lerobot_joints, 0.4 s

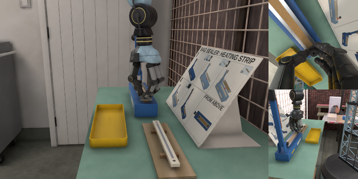R joints -7 62 -19 114 71 14 5, 605 -110 861, 1 -6 -100, 21 -98 6, 23, tips 0 -22 175, 30 14 176, 0 24 178, -30 15 176. Torso joints 733. Camera -18 -658 1094, 69 67 -27, 70 -71 2
{"j1.pos": -7.1, "j2.pos": 62.0, "j3.pos": -19.4, "j4.pos": 113.8, "j5.pos": 71.5, "j6.pos": 14.5, "j7.pos": 5.1, "grip.pos": 15, "thumb_x.pos": 0.0, "thumb_y.pos": -22.1, "thumb_z.pos": 175.4, "index_x.pos": 30.3, "index_y.pos": 13.7, "index_z.pos": 176.3, "middle_x.pos": 0.0, "middle_y.pos": 23.8, "middle_z.pos": 178.5, "ring_x.pos": -30.3, "ring_y.pos": 15.4, "ring_z.pos": 176.4, "t1.pos": 732.8}

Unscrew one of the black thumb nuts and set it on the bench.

{"j1.pos": 5.7, "j2.pos": 59.5, "j3.pos": -6.0, "j4.pos": 115.2, "j5.pos": 56.3, "j6.pos": 4.2, "j7.pos": -29.3, "grip.pos": 5, "thumb_x.pos": 0.0, "thumb_y.pos": -15.2, "thumb_z.pos": 173.4, "index_x.pos": 30.3, "index_y.pos": 14.7, "index_z.pos": 176.7, "middle_x.pos": 0.0, "middle_y.pos": 15.2, "middle_z.pos": 176.1, "ring_x.pos": -30.3, "ring_y.pos": 16.3, "ring_z.pos": 176.7, "t1.pos": 732.7}
